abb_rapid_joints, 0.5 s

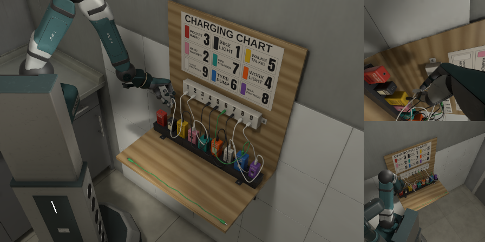R joints 76 27 140 -39 -41, 162 -460 1048, -30 -45 -84, 71 -69 12, 2, tips 16 34 124, 16 57 126, 7 45 63. Torso joints 784. Base. Camera -988 -513 1989, 74 0 -67, 0 -100 0
MoveAbsJ [76.2,26.6,139.6,-39.2,-40.9], vmax, fine, tool0;
g_MoveTo 1.8;
Set_thumb [15.7,34.0,124.3];
Set_index [15.9,57.0,125.6];
Set_middle [6.8,44.5,62.7];
Set_torso [784.3];
Set_base [0.0,0.0,0.0];

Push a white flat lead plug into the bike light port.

MoveAbsJ [74.8,37.7,136.8,-46.7,-40.4], vmax, fine, tool0;
g_MoveTo 0.0;
Set_thumb [14.7,38.5,123.3];
Set_index [16.9,52.0,123.5];
Set_middle [6.8,44.6,64.7];
